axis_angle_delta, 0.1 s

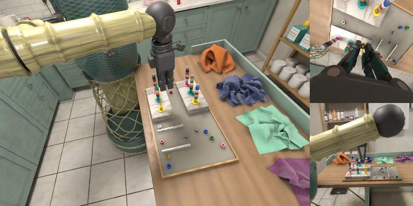R 531 124 986, 2 1 -100, 98 -18 1, 14. Camera 932 -66 1383, -63 21 -75, 43 90 -11

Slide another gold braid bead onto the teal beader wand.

position: -3.4 -2.1 1.5; rotation: -0.49 0.87 -0.08 0.5; gripper: 0.0
